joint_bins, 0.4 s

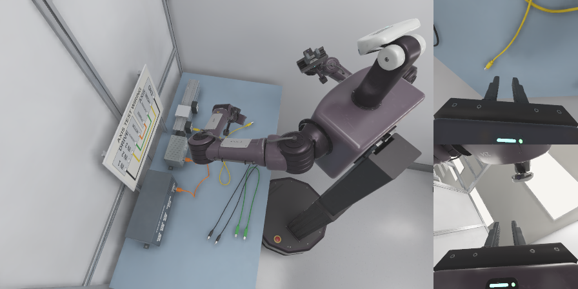R joints -9 27 -5 121 -34 77 -59, 325 -119 1395, -22 51 83, -31 -84 44, 24. L joints 68 41 -107 90 -31 -6 66, 496 78 941, 20 -45 -87, 91 41 0, 27. Torso joints 928. Base. Camera -65 580 2149, 38 -24 -90, -61 -79 -4

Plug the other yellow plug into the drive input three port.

128 128 128 128 128 128 128 56 136 109 120 113 115 159 86 62 128 128 128 128
